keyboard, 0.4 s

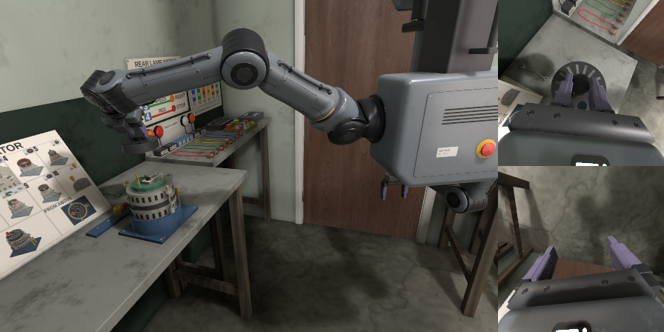R 672 704 1203, 0 100 0, -100 0 -5, 94. L -357 207 820, 0 73 69, 100 1 -1, 32. Base. Camera 1288, -3 38 92, 100 7 0

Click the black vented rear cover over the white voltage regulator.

L> d27 s61 e16 x32
